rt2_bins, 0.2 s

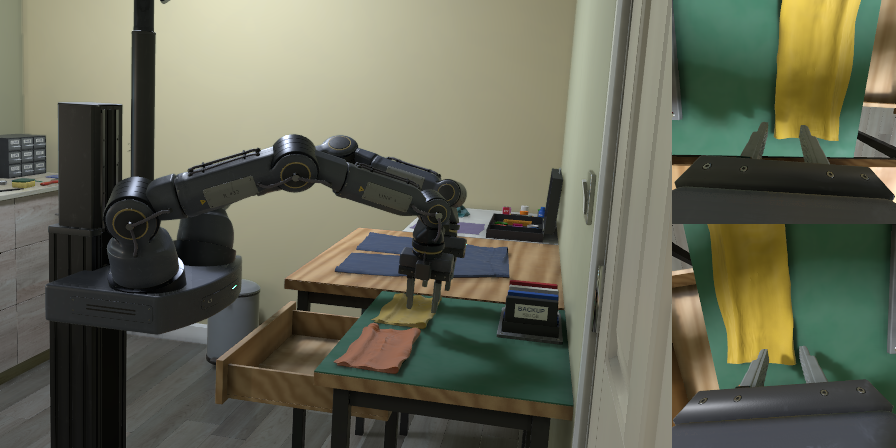R 622 54 848, -5 17 -98, 100 -2 -6, 44. L 625 266 847, -7 -17 -98, -100 2 6, 44. Base. Camera 849 -1671 1305, -24 96 -16, 97 25 5

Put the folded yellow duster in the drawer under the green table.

0 129 128 127 128 128 128 154 129 128 127 128 128 128 152 128 128 128
